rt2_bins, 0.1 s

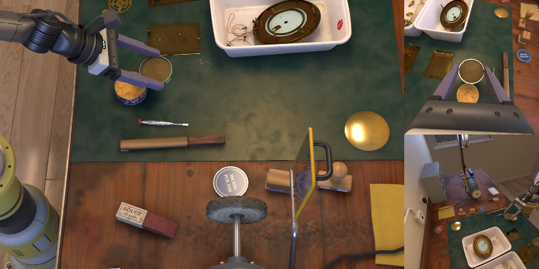R 368 154 83, 71 10 -70, 14 -99 0, 60. Camera 515 -478 1146, -5 42 -91, 100 1 -5

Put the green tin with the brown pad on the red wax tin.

0 121 128 126 128 129 128 95
